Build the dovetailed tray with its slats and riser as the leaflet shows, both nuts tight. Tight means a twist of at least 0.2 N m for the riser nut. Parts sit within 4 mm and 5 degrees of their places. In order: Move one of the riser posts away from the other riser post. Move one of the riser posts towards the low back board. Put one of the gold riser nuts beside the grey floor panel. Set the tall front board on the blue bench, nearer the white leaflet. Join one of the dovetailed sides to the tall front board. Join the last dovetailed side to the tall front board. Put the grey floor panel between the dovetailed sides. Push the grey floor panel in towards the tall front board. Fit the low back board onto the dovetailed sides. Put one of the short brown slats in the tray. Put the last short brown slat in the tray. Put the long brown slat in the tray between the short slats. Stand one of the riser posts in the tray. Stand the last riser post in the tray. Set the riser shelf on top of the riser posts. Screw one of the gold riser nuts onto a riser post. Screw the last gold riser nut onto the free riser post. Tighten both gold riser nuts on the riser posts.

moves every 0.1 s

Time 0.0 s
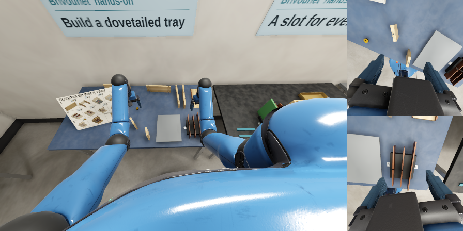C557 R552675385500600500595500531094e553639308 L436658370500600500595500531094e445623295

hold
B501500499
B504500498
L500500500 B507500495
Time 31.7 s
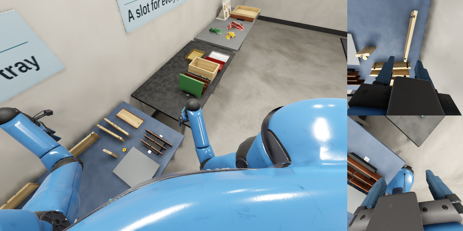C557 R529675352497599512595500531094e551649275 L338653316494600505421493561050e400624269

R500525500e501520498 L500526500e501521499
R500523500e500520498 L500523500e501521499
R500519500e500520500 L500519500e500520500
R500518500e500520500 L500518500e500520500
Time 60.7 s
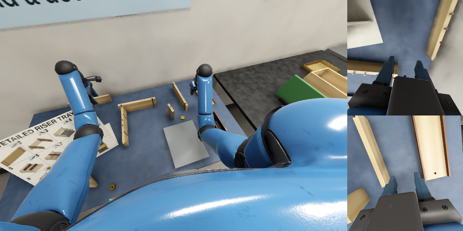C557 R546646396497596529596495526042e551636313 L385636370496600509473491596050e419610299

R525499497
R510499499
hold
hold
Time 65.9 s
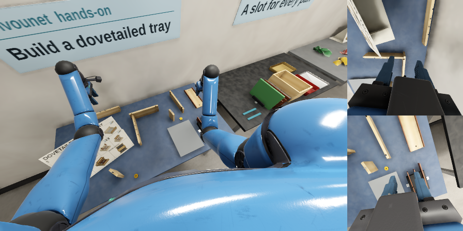C558 R552647395499595530596493526042e554636314 L385637370496600508473491596050e419610300

B477532479
B476534478
B475535477
B474536476
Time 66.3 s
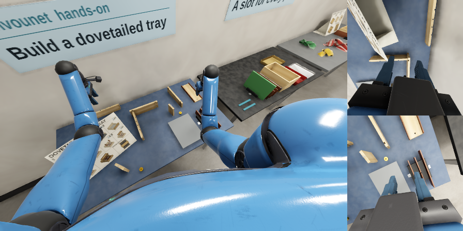C557 R553646395499595530596493526042e554636314 L385637370496600509473491596050e420610300

B473537475
B472539475
B472540474
B471541473
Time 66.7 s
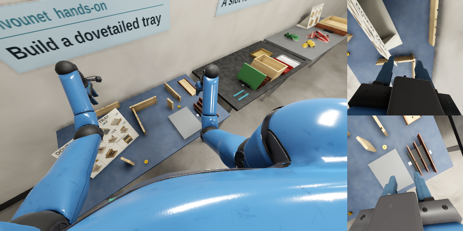C557 R552646395499595530596493526042e554637315 L385637370495600509473491596050e420610300

B470542472
B469544471
B469545471
B468545471
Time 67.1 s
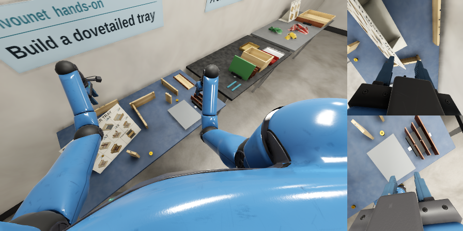C557 R552646395499595530596493526042e554637315 L385637370496600509473491596050e420610301

B467545470
B467546469
B467547469
B467547469
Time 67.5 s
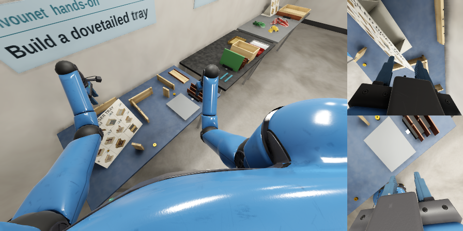C557 R552646395499595530596493526042e554637315 L385636370495600509473491596050e420610301

B467548469
B466548469
B466548469
B466548469
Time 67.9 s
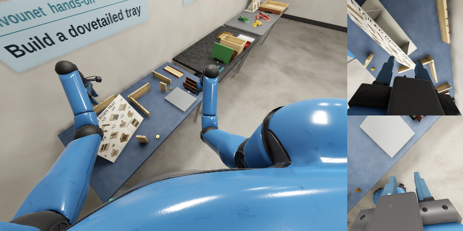C557 R553646395499595530596493526042e555637315 L385637370496600509473491596050e420610301

B466548468
B466547468
B467547469
B467547470
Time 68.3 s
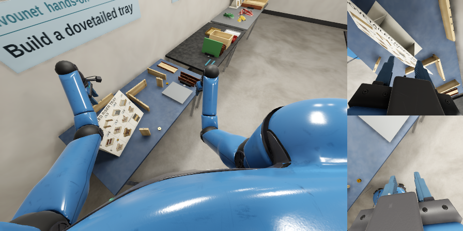C557 R552646395499595530596493526042e554637315 L385636370495600509473491596050e420610301

B467547470
B468546470
B468545470
B468544471
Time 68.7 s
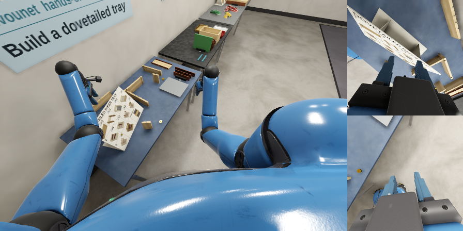C557 R553646395499595530596493526042e555637315 L385637370496600509473491596050e420610301

B469544471
B470543471
B470542472
B471541474
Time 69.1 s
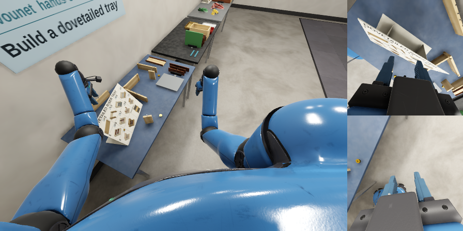C557 R552646395499595530596493526042e554637315 L385637370496600509473491596050e420610301

B472540474
B473538475
B473536476
B474535477
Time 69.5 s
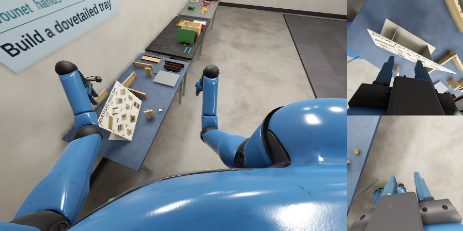C557 R553646395499595530596493526042e554637315 L385637370496600509473491596050e420610300

B476534477
B477532478
B478531480
B479529481
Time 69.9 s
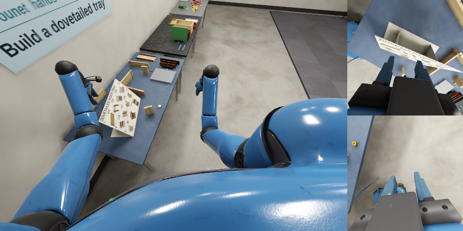C557 R552646395499595530596493526042e554637314 L385636370496600509473491596050e420610300

B480527482
B481525483
B483524485
B485522486
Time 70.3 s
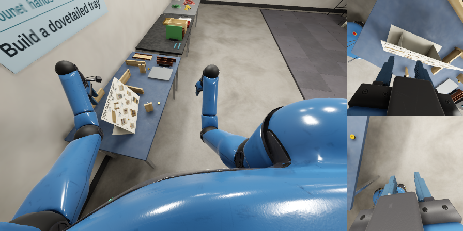C557 R552646395499595530596493526042e554637314 L385636370496600509473490596050e419610300

B486520487
B487518488
B488516489
B490514491
